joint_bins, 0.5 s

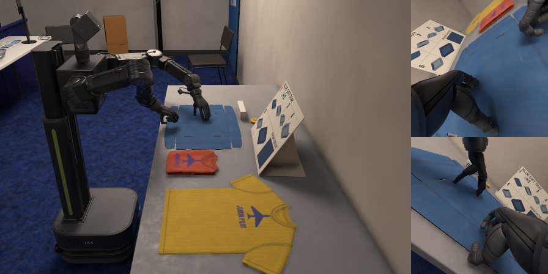R joints 114 14 -130 126 -136 71 -52, 457 -29 17, 14 0 -99, 99 0 14, 19, tips 14 17 90, 14 62 91, 5 37 62, -8 34 56, -18 33 50. L joints 90 31 -103 78 105 -40 -20, 607 68 13, 2 -1 -100, -51 86 -2, 81, tips 13 9 103, 18 -89 104, 3 -91 104, -11 -90 102, -24 -88 86. Torso joints 602. Base. Camera 590 -1694 808, 3 89 -46, 100 -3 1

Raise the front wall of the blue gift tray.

128 128 128 126 129 127 127 61 128 128 128 128 128 128 128 128 128 128 128 128 128 128 128 126 127 129 125 129 128 125 227 127 128 127 128 128 128 128 129 129 128 128 128 128 128 128 128 128 128 128
